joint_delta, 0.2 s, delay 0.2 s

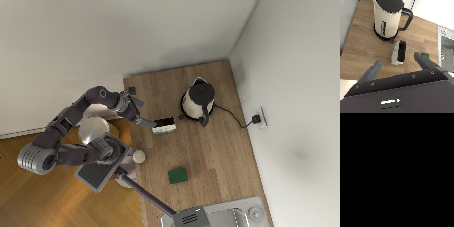R joints 7 -15 25 136 -32 55 -125, 348 -81 244, 25 -47 -84, -39 -85 36, 110. Camera 243 -287 1127, 18 14 -97, 57 -82 -1

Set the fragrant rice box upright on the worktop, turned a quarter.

R526569436436552502455493
